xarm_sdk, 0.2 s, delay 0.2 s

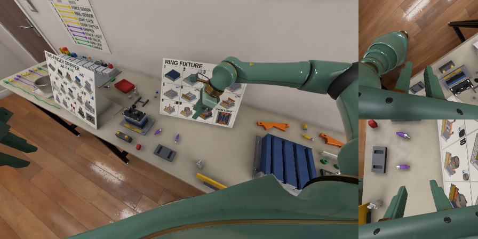R 448 -177 146, 7 39 -92, 92 -38 -9, 44. L 304 290 296, -1 0 -100, 100 -3 -1, 24. Base. Camera 125 -19 553, 59 -15 -80, -25 -97 0
right.set_servo_cartesian([448.1, -177.4, 146.2, -174.5, -22.8, 65.7])
right.set_gripper_position(341)
left.set_servo_cartesian([303.8, 289.7, 296.0, -179.5, 0.1, 88.2])
left.set_gripper_position(184)
base.move(0.0, 0.0, 0.0)

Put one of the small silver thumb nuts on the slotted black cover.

right.set_servo_cartesian([430.5, -237.6, 153.3, -169.7, -30.9, 59.5])
left.set_servo_cartesian([303.8, 289.8, 295.9, -179.5, 0.1, 88.2])
base.move(0.0, 0.2, 0.0)
